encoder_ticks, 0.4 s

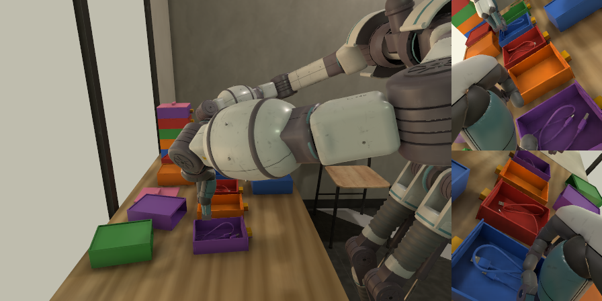R joints 77 50 -71 88 101 -60 -59, 695 -208 54, -2 0 -100, 9 100 -1, 0, tips 24 46 133, 28 65 135, 9 55 81. L joints 93 57 -90 94 112 -53 -61, 670 236 98, 0 0 -100, -8 100 0, 28, tips 24 -24 134, 24 -92 136, 9 -54 93. Torso joints 499. Base. Camera 591 970 509, 3 -95 -31, -100 -2 -3
2925,2613,1237,3048,3196,1362,1379,0,24,46,133,28,65,135,9,55,81,3101,2696,1019,3123,3321,1444,1351,28,24,-24,134,24,-92,136,9,-54,93,499,0,0,2048

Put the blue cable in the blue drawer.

2904,2594,1236,3012,3190,1378,1350,0,25,49,132,29,62,133,9,55,81,3101,2696,1020,3122,3322,1444,1350,29,24,-25,134,24,-92,136,9,-54,93,499,0,0,2048
